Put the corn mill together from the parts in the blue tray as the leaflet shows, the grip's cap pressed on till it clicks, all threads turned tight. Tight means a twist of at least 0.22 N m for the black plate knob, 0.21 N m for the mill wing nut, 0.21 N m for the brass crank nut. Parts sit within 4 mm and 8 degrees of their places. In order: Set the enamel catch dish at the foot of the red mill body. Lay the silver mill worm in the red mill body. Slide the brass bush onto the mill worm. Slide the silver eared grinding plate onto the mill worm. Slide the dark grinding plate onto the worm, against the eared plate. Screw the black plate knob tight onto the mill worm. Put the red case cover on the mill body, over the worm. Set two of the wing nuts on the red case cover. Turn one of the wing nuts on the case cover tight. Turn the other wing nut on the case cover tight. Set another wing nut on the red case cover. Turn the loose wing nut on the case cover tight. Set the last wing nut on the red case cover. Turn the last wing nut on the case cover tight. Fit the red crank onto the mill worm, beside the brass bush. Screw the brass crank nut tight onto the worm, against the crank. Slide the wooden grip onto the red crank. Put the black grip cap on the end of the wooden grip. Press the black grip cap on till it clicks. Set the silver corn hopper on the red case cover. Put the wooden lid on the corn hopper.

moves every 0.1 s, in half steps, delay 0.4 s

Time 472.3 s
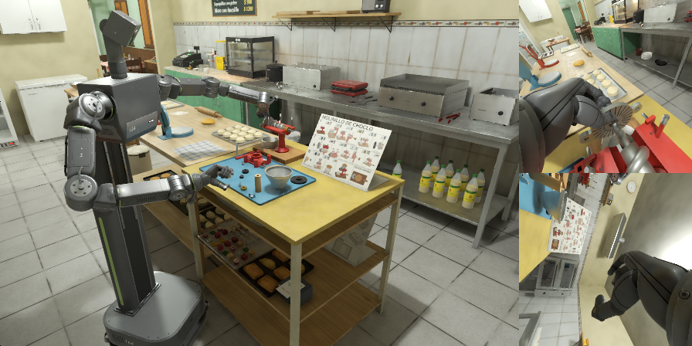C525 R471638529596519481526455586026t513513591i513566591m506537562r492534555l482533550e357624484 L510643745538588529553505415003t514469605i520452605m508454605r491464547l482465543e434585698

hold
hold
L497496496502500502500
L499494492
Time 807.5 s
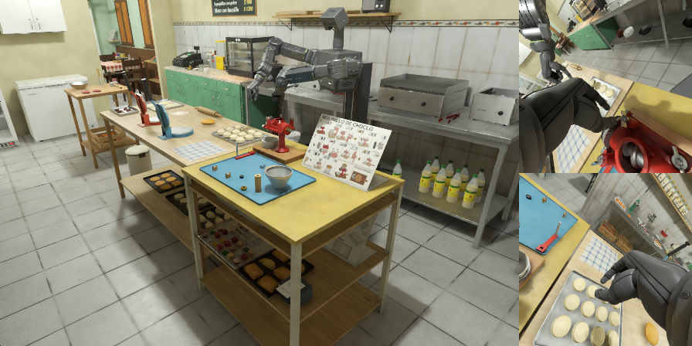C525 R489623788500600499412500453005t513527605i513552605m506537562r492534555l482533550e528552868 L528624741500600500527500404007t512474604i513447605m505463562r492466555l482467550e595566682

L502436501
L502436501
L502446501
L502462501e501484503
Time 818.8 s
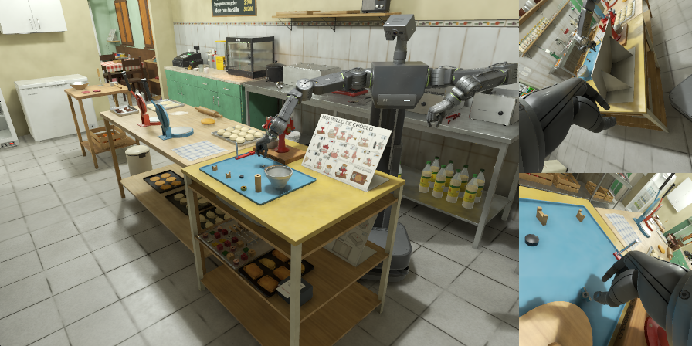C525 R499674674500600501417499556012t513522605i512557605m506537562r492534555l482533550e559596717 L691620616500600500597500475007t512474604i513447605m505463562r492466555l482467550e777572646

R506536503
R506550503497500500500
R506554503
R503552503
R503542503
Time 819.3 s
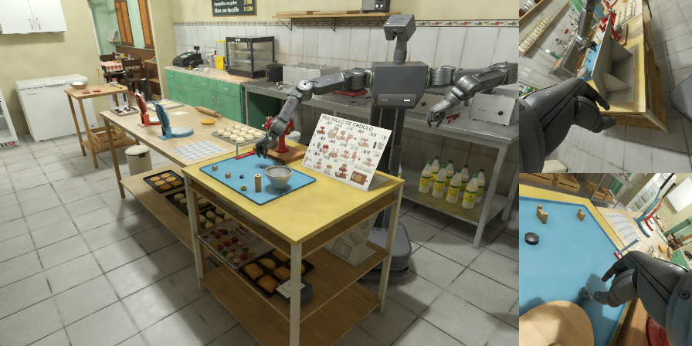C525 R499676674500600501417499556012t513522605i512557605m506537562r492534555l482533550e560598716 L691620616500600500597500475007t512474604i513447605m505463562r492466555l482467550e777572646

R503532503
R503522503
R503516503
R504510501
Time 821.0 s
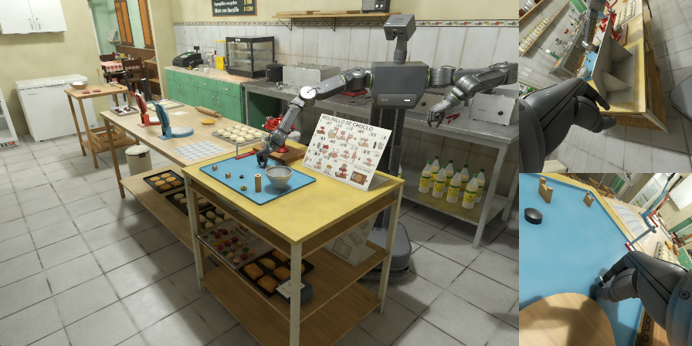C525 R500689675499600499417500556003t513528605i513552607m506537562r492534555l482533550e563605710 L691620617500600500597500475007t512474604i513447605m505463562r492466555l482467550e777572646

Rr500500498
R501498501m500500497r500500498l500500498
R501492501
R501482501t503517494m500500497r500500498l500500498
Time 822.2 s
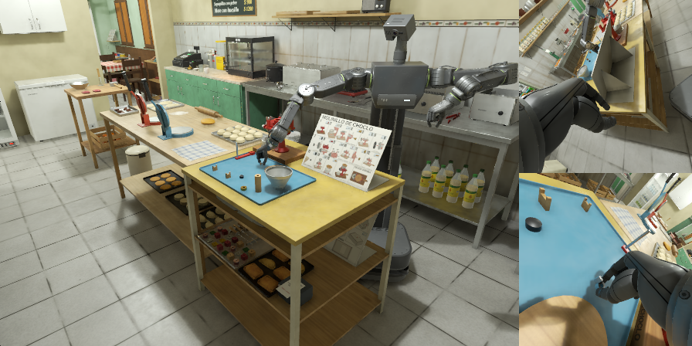C525 R500683674500600499417500556002t512529604i514550606m506537554r492534549l482534544e561601714 L691620616500600500597500475007t512474604i513447605m505463562r492466555l482467550e777572646

Rr499501499
hold
hold
R510492495500498500500 L510496507
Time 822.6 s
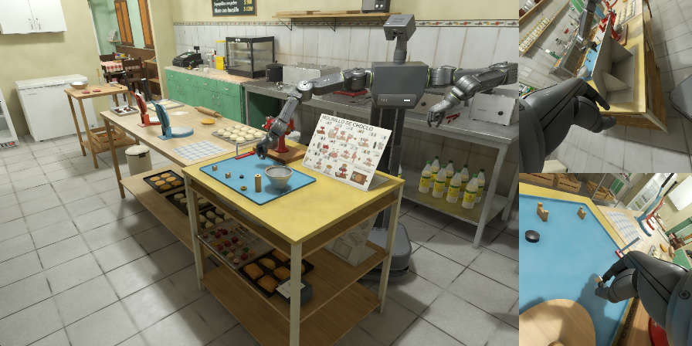C525 R500676674500600499417500556002t513529605i514550606m506538553r492535548l482535543e559598717 L691620616500600500597500475007t512474604i513447605m505463562r492466555l482467550e777572646

R518488484500494497500 L518492513
R535478464497486494500 L535482524
R550468445495478493500e499480501 L551474533
R565456429494472492500e497476494 L570464545
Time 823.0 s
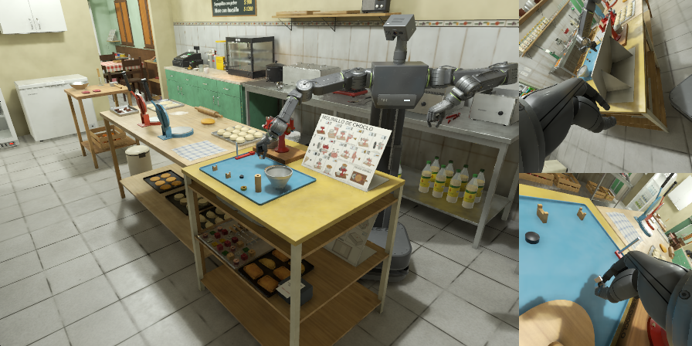C525 R500675674500600499417500556002t514529605i514550606m506538553r491535547l482535543e559597717 L691620616500600500597500475007t512474604i513447605m505463562r492466555l482467550e777572646

R576450415494466489500 L585458556
R581448409492464488500 L593454561
R582446404491462486500 L595452562
R583446403491462486500 L586456557
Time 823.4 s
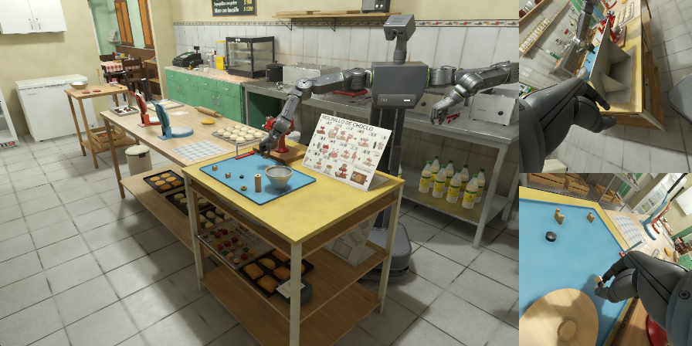C525 R507671666503600498412504547002t514529605i514550606m506538553r491535547l482535543e559595718 L698616621500600500597500475007t512474604i513447605m505463562r492466555l482467550e784571652

R583446403491462486500 L573464551
R585446404492462488500 L554474536
R588446407492460488500 L537482525
R592446408491460489500 L522488515
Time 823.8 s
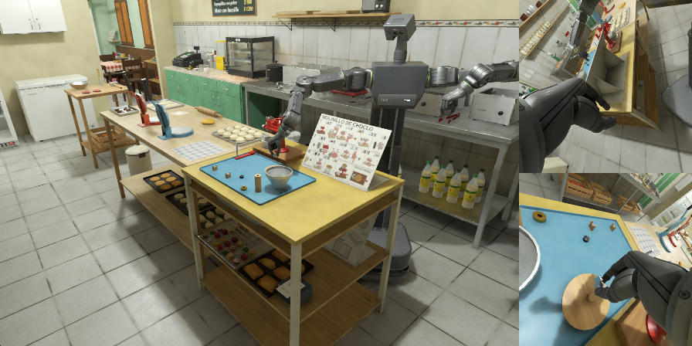C525 R520662650511599495405512527002t514529605i514550606m506538553r491535547l482535543e559592716 L713609631499600499597500475007t512474604i513447605m505463562r492466555l482467550e797573664

R594448412492458490500e512482457
R598448416492458490500
R600448421491456492500
R606450423491456492500e516474455 Le497498497
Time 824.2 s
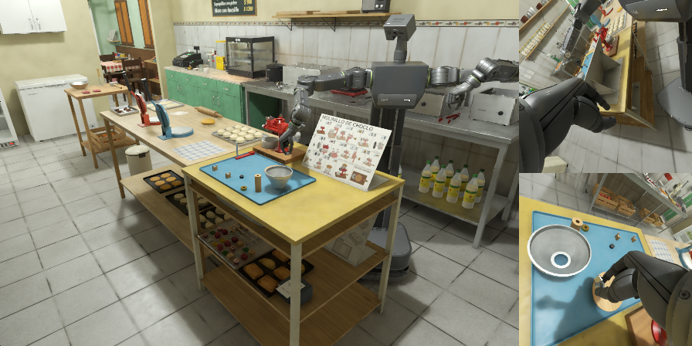C525 R533655636518598494402519507002t514529605i514550606m506538553r491535547l482535543e560590711 L720605635500600499597500475007t512474604i513447605m505463562r492466555l482467550e801574669

R609450429493454493500e519474455
R612450431491454495500e521474457
R612450434491454495500e523478454
R615450437491454495500
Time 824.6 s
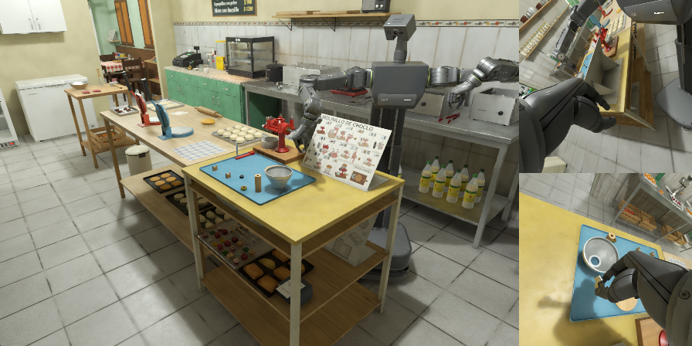C525 R549646621525597496404524482002t514529605i514550606m506538553r491535547l482535543e562588705 L721605636500600500597500475007t512474604i513447605m505463562r492466555l482467550e802574670

R616450441493452496500
R617450447491452498500
R617448452490452499500
R617446461492452500500
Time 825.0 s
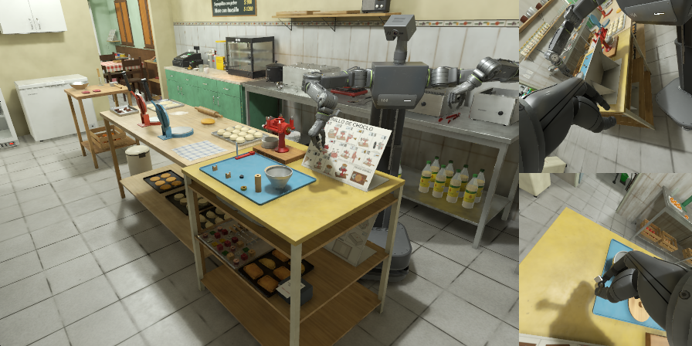C525 R568638610528596498413525457002t514529605i514550606m506538553r491535547l482535543e565583698 L721605636500600500597500475007t512474604i513447605m505463562r492466555l482467550e802574670

R616446468492452500500
R615448475493452502500t503517494r500501500e530478465
R617448479492452503500e532478462
R617448485492452503500e532478465
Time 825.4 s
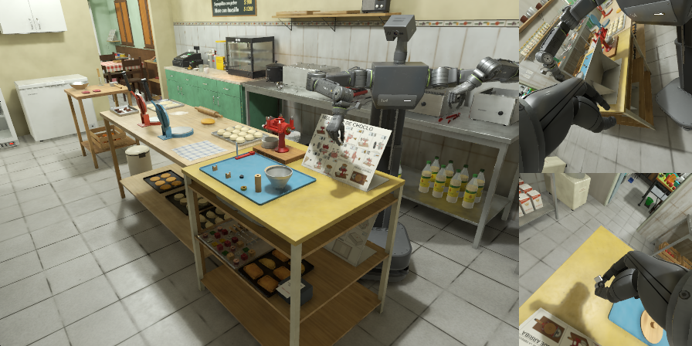C525 R587630600529596502429523434002t514529605i514550606m506538553r491535547l482535543e570581690 L721605636500600500597500475007t512474604i513447605m505463562r492466555l482467550e802575670

R616450489490452505500e534478466
R614454494490452505500
R612460499492454506500
R609468505492454506500
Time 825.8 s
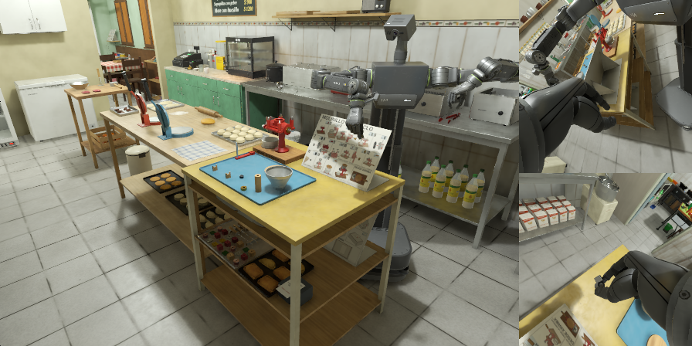C525 R607621596526596506450519416002t514529605i514550606m506538553r491536547l482535543e575578684 L721605636500600500597500475007t512474604i513447605m505463562r492466555l482467550e802574671

R608476509492454506500
R605484515490452508500
R606490521492452509500e533494473
R602498525492452512500e536490473
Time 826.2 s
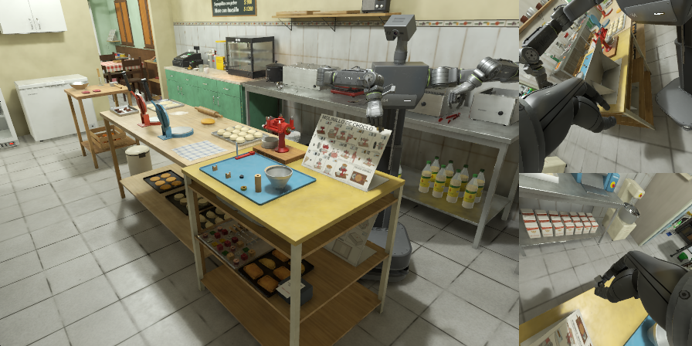C525 R626614594521597508474513404002t514529605i514550606m506538553r491536547l482535543e580574678 L721605636500600500597500475007t512474604i513447605m505463562r492466555l482467550e802574671

R600502530492454512500
R599506534491454510500
R596508534491454510500
R588508532492458509500
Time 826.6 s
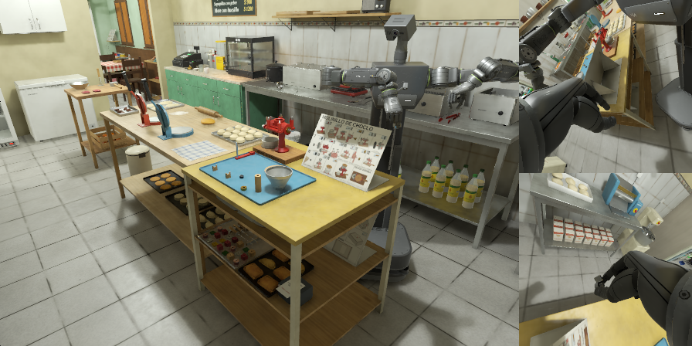C525 R645612597512599508504507400002t514529605i514550606m506538553r491536547l482535543e587573673 L721605636500600500597500475007t512474604i513447605m505463562r492466555l482467550e802574671

R576508529495462509500
R558506523496472507500
R539502517496480504500
R522500512
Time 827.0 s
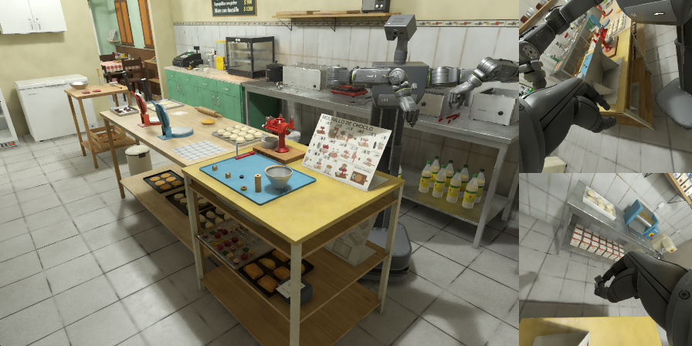C525 R660613601505600505527504404002t515529605i514550606m506538553r491536547l482535543e591572670 L721605636500600500597500475007t512474604i513447605m505463562r492466555l482467550e802574671

hold
hold
hold
hold
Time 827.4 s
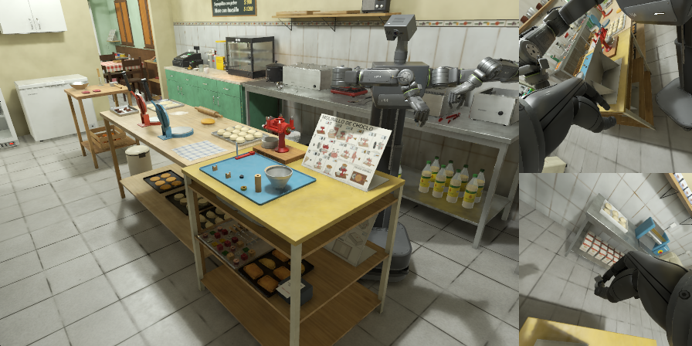C525 R669614604500600503541503409002t515529605i514550606m506538553r491536547l482535543e596573667 L721605636500600500597500475007t512474604i513447605m505463562r492466555l482467550e802574671

hold
hold
R494500503
hold
hold
R496498504
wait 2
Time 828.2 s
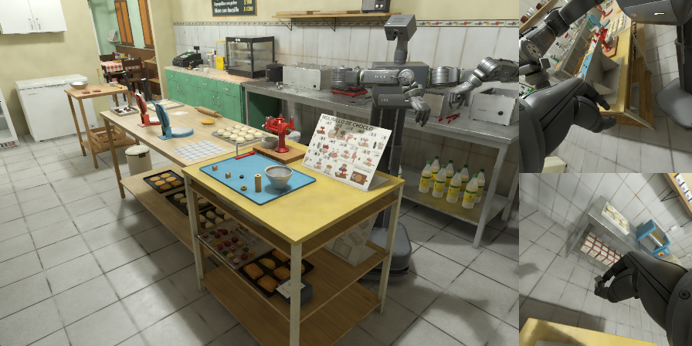C525 R670614605500600503542502409002t515529605i514550606m506538553r491536547l482535543e596573666 L721605636500600500597500475007t512474604i513447605m505463562r492466555l482467550e802574671

hold
R497494503t501516494 L497494503
R497482503e503480500 L497482503e499478499
R497464503e503462500 L497464503e497462497
R499448504e503450500 L499448504e497450497
R499442504e504448498 L499442504e497448497
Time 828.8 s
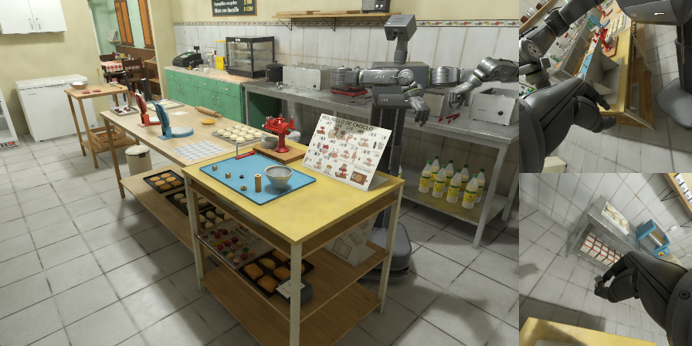C525 R669614605500600503542502409002t515529605i514550606m506538553r491536547l482535543e596573667 L721605636500600500597500475007t512474604i513447605m505463562r492466555l482467550e802574671

R499446504e503452497 L499446504e498450496
R499460501e503458497 L497460503e500454497
hold
hold
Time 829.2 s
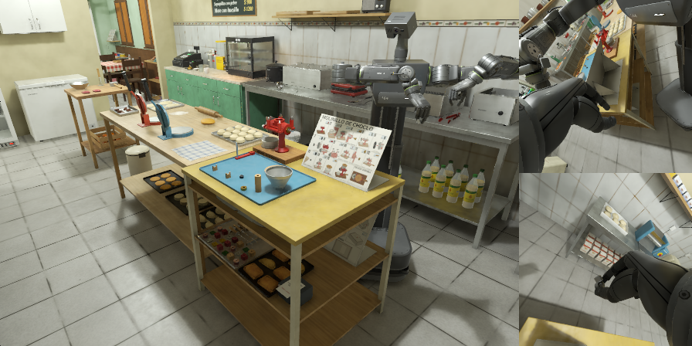C525 R669609605500600503542502409002t514529605i514550606m506538553r491536547l482535543e596568667 L721600636500600500597500475007t512474604i513447605m505463562r492466555l482467550e802570671

hold
hold
hold
B497495493
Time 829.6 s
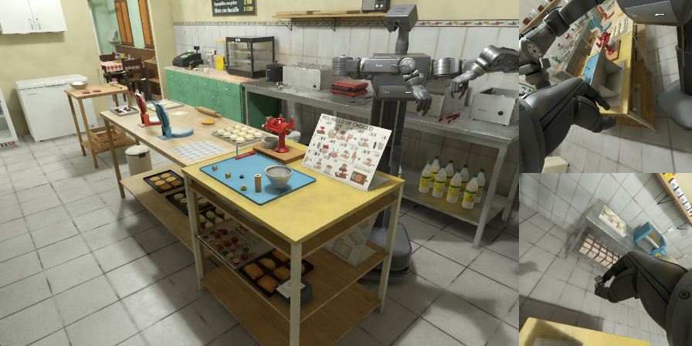C525 R670602605500600503542502409002t514529605i514550606m506538553r491536547l482535543e596560667 L721593636500600500597500475007t512474604i513447605m505463562r492466555l482467550e802562671

B490485480
B482474465
B474465451
B468458441
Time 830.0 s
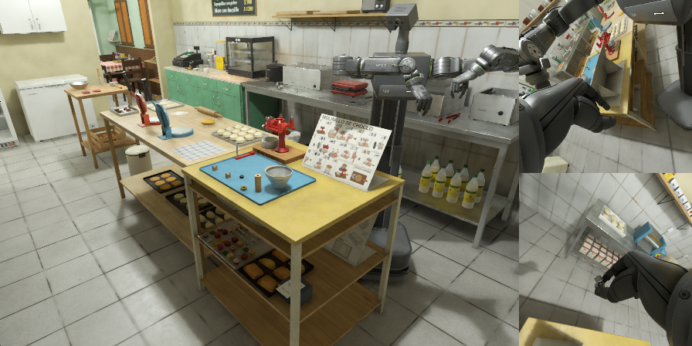C525 R669602605500600503542503409002t514529605i514550606m506538553r491536547l482535543e595560668 L721593636499600500597501474007t512474604i513447605m505463562r492466555l482467550e801562670

B465453434
B464451431
B464451431
B466455436
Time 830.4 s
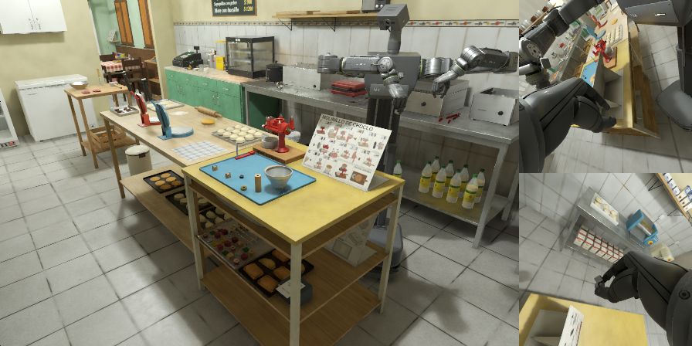C525 R643602619500600503531503405002t514529605i514550606m506538553r491536547l482535543e580560686 L698593644500600500593500464007t512474604i513447605m505463562r492466555l482467550e786561669

B470460443
B476468454
B483477468
B492488484
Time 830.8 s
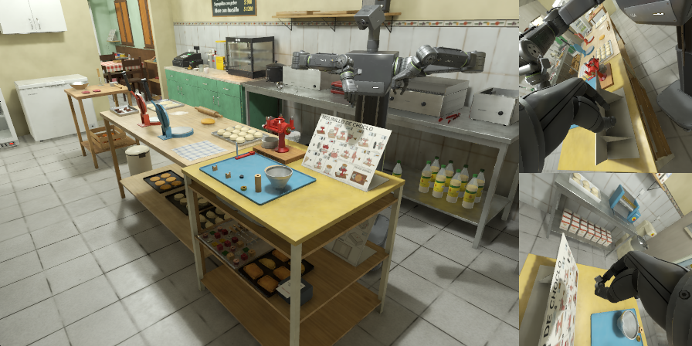C525 R602602653501600503511502401002t514529605i514550606m506538553r491536547l482535543e556560729 L661593665500600500584500445007t512474604i513447605m505463562r492466555l482467550e753562671

B500492491
B508485484
B514472470
R482500512 B518460458
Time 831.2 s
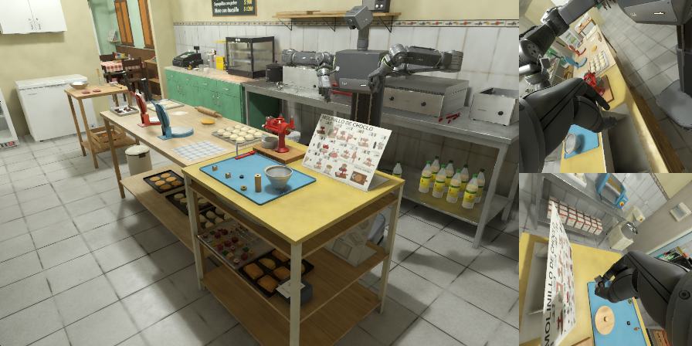C525 R581602677502600502498502400002t514529605i514550606m506538553r491536547l482535543e544560763 L641592683500600499576499435007t512474604i513447605m505463562r492466555l482467550e730562677

B521452450
B521450448
B519454453
B516464463
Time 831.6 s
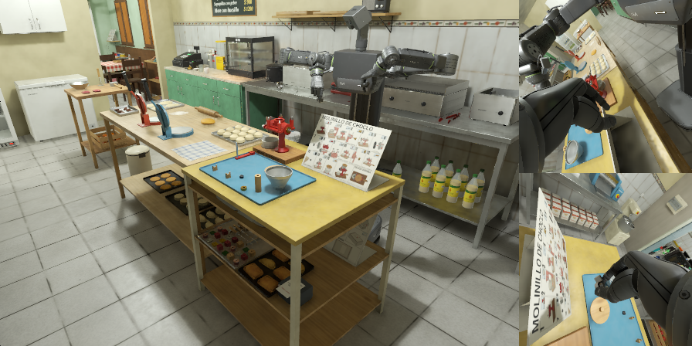C525 R564602683501600503490503401002t514529605i514550606m506538553r491536547l482535543e530560777 L624593683499600501571501429007t512474604i513447605m505463562r492466555l482467550e708561674

B510478477
hold
hold
hold
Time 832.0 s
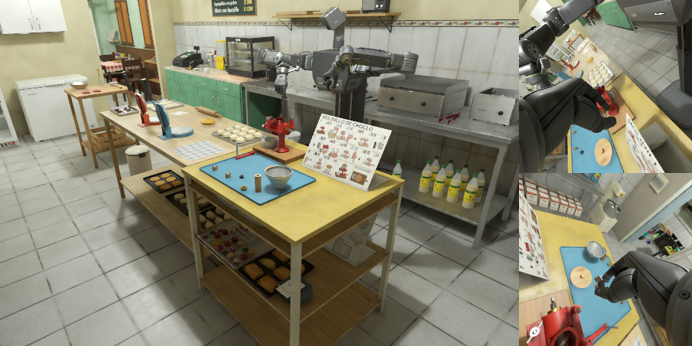C525 R528603706503600502477502403002t514529605i514550606m506538553r491536547l482535543e513560796 L587593698501600500561499420007t512474604i513447605m505463562r492466555l482467550e679562674

hold
hold
hold
hold
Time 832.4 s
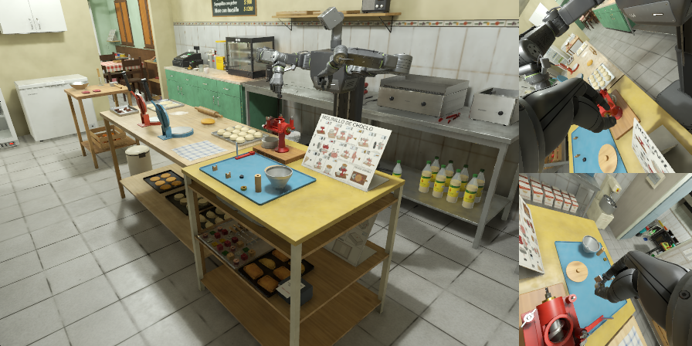C525 R526602708502600502475502403002t514529605i514550606m506538553r491536547l482535543e508560803 L585593699499600500559500419007t512474604i513447605m505463562r492466555l482467550e669562675

hold
hold
hold
hold
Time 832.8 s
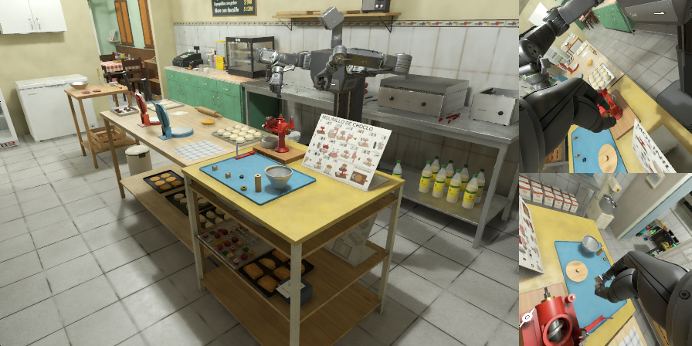C525 R524602709502600502475502403002t514529605i514550606m506538553r491536547l482535543e507560803 L583593699500600500559500419007t512474604i513447605m505463562r492466555l482467550e668562674

hold
hold
R502508504
R504518504
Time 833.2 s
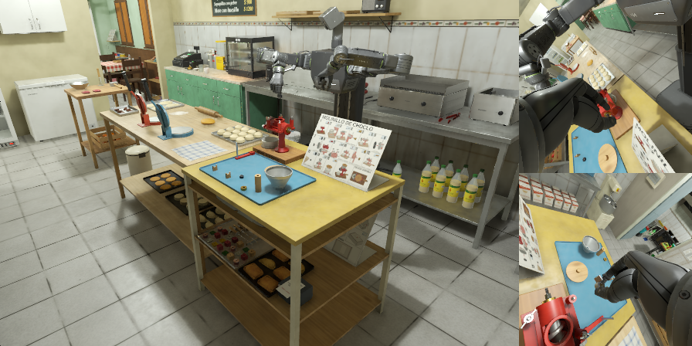C525 R525602708502600502475502403002t514529605i514550606m506538553r491536547l482535543e507560803 L585593699500600500559500419007t512474604i513447605m505463562r492466555l482467550e668562674

R502540504
R500560504
R500584504
R500598506
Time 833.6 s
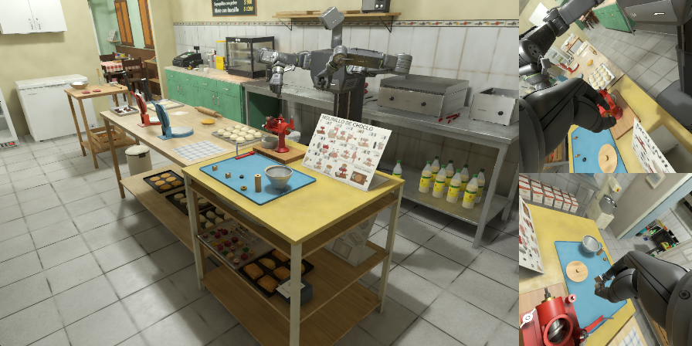C525 R524603708502600502475502403002t514529605i514550606m506538553r491536547l482535543e507560803 L584593699500600500559500419007t512474604i513447605m505463562r492466555l482467550e668562674

R500600506e498546494
R502588506
R502566506
R502544506
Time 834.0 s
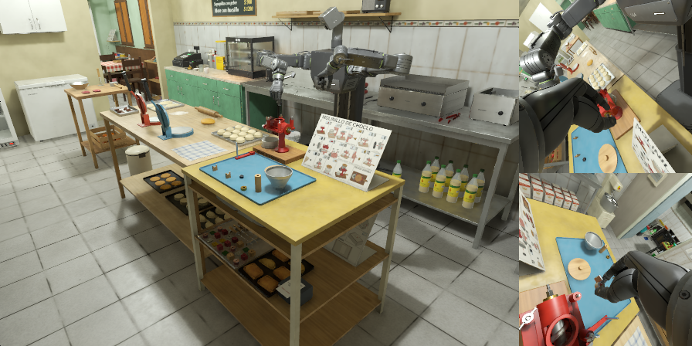C525 R525614708502600502475503403002t514529605i514550606m506538553r491536547l482535543e507565803 L584593699500600500559500419007t512474604i513447605m505463562r492466555l482467550e668562674

hold
R500510504
hold
hold
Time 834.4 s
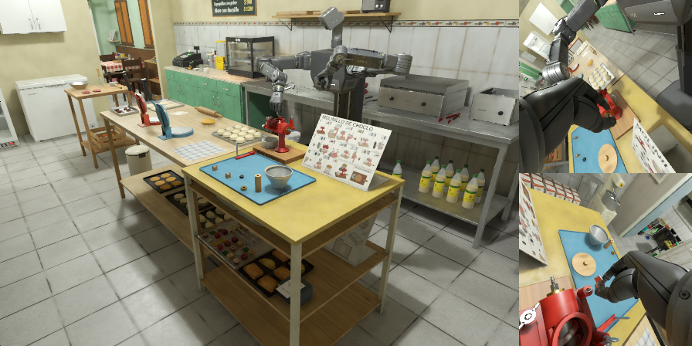C525 R525628709502600502475503403002t514529605i514550606m506538553r491536547l482535543e506572802 L584593699500600500559500419007t512474604i513447605m505463562r492466555l482467550e668562674

hold
hold
R502498504498500502500
R502500504496500504500
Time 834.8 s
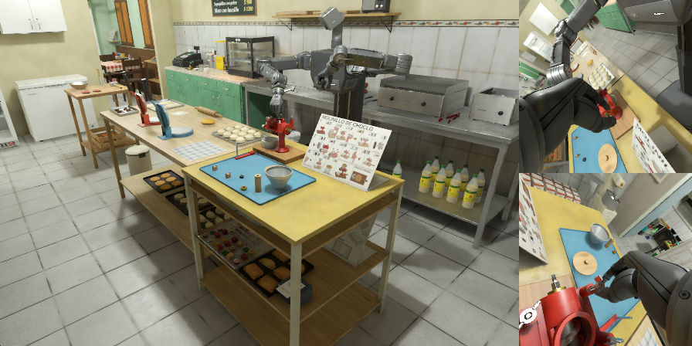C525 R524630709502600502475502403002t514529605i514550606m506538553r491536547l482535543e506574802 L584593699500600500559500419007t512474604i513447605m505463562r492466555l482467550e668562674

R502502504494500504500
R502504504492500504500
R502508504492500504500
R504510504492500504500
R502512504
R502512504
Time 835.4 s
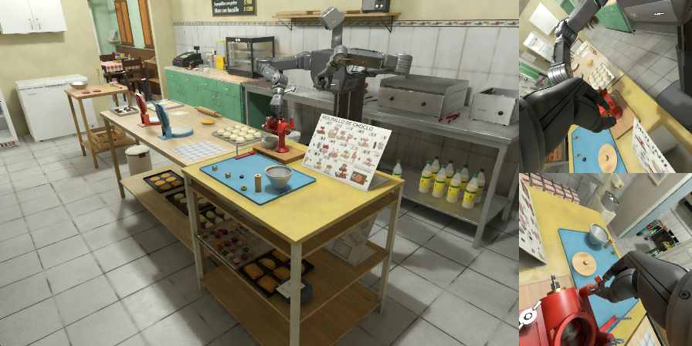C525 R525630709500600500475500403002t514529605i514550606m506538553r491536547l482535543e506575803 L584593699500600500559500419007t512474604i513447605m505463562r492466555l482467550e668562674

R502514504
R502514504
R500514504
R500514502
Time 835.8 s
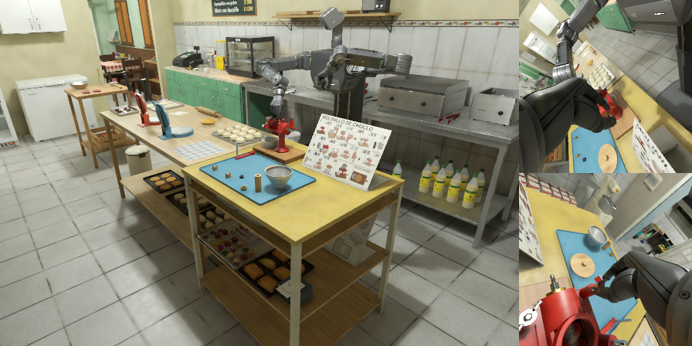C525 R525632709499600496475496403002t514529605i514550606m506538553r491536547l482535543e506576804 L584593699500600500559500419007t512474604i513447605m505463562r492466555l482467550e668562674

R500512502
hold
hold
hold
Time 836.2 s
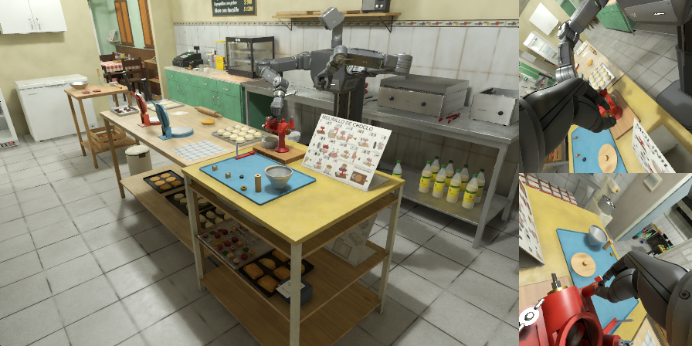C525 R525634709498600496475495403002t514529605i514550606m506538553r491536547l482535543e506578804 L584593699500600500559500419007t512474604i513447605m505463562r492466555l482467550e668562674

Rt501511496i501489496
Rt500502499i500497499
Rt500499500i500501500
R500500504t500499500i500501500
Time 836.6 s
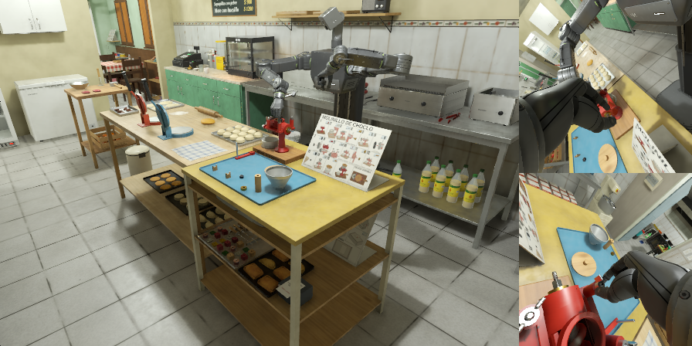C525 R525636709498600496475495403004t514528605i514552606m506538553r491536547l482535543e506579804 L584593699500600500559500419007t512474604i513447605m505463562r492466555l482467550e668562674

Rt500498500i500502500
Rt500498500i500502500
Rt500493500i500506500m500499502r500500501l500500501
Rt499489500i499510500m500499506r500500503l501498502
Rt499490500m500498506r500498505l500498504
Ri499506499m500499506r500499503l500499503
Rm500500504r500499504l500500502
Rr500499504l501500501
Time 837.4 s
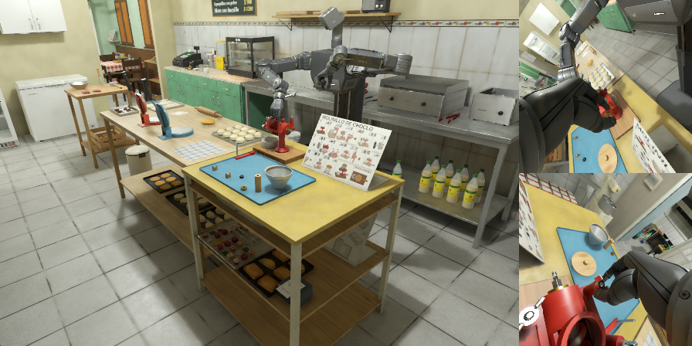C525 R525636709498600496475495403013t514521605i514558606m506537555r491536548l482534544e506579804 L584593699500600500559500419007t512474604i513447605m505463562r492466555l482467550e668562674

Rr500499503l501500501
Rm499500501l500500501
Rr500500501l500500501
Rl500500501
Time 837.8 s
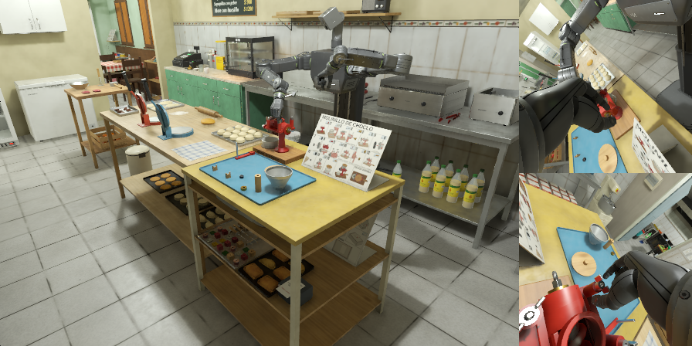C525 R525636709498600496475495403022t513515605i513564605m506536561r491535553l482533547e506579804 L584593699500600500559500419007t512474604i513447605m505463562r492466555l482467550e668562674

Rl500500501
R502498504502500500500l500500501
Rl500500501
R502496506504500500500l501500501
R502496508
R504494510504500498500
R503494512
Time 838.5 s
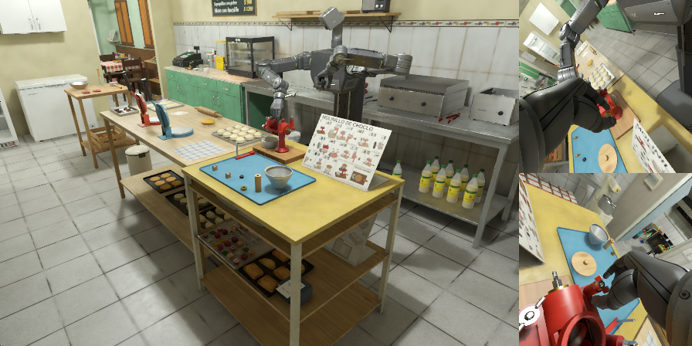C525 R525636709498600496475496403022t513515605i513564605m505536562r492534556l482533549e506579804 L584593699500600500559500419007t512474604i513447605m505463562r492466555l482467550e668562674

R504494510502500498500
R499494512502498498500
R489496518502494500500
R481498525502490500500
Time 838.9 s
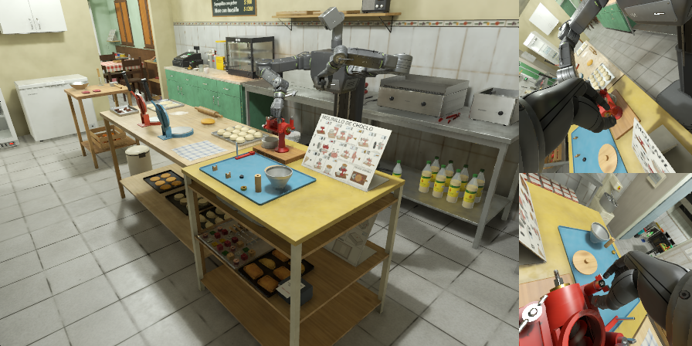C525 R525636710499600498475498403022t513515605i513564605m505536562r492534556l482533550e506578804 L584593699500600500559500419007t512474604i513447605m505463562r492466555l482467550e668562674

R480500535500486500500
R486498539500484500500
R500498540500484500500e490488536
R512498535500484500500e493488528
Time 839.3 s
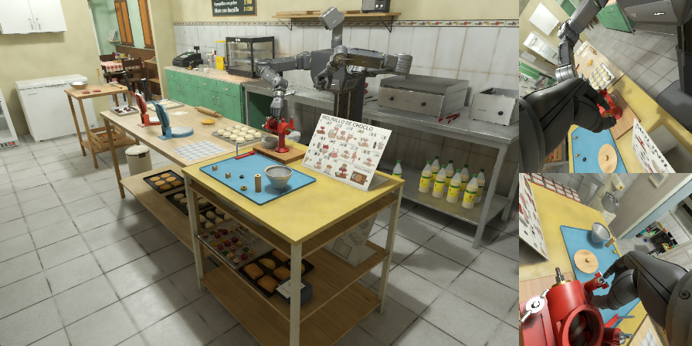C525 R524635712499600500477499403022t513515605i513564605m505536562r492534556l482533550e506577805 L584593699500600500559500419007t512474604i513447605m505463562r492466555l482467550e668562674

R525500525500484500500i500497500e497492512
R529500513500484500500i500495500e500502502
R532500500500484498500i501494500e503500488
R531500485500482498500i501494500e505502478
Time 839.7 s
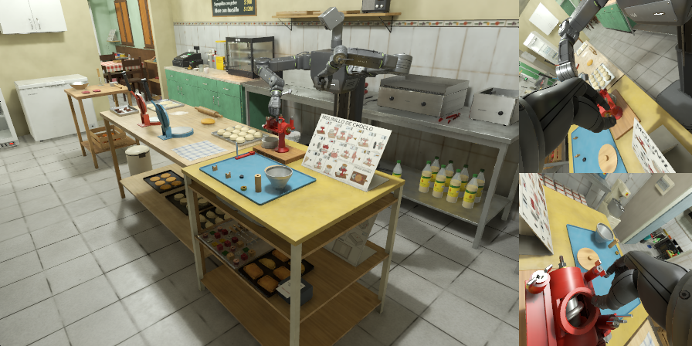C525 R523635717499600499485499401024t513515605i512567605m505536562r492534556l482533550e504577811 L584593699500600500559500419007t512474604i513447605m505463562r492466555l482467550e668562674

R523500475500482500500
R514500467500482500500i502497500
R500502464502482500500
R484502467502484500500i501502501
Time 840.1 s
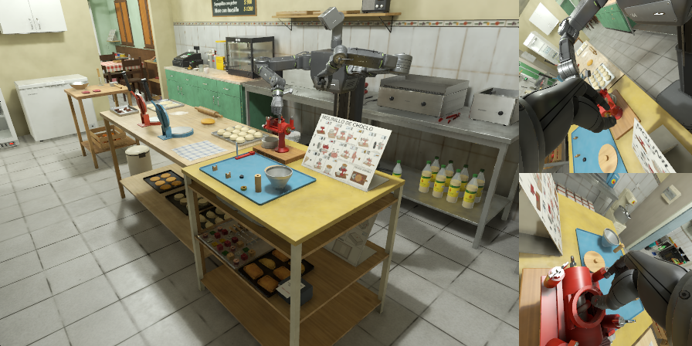C525 R526635719499600499494499400023t513515605i511565605m505536562r492534556l482533550e503576812 L584593699500600500559500419007t512474604i513447605m505463562r492466555l482467550e668562674

R471502477500484500500i500505501
R462502490500484500500i500507501
R454502504500484500500i499511501
R449502518500486502500i497514501
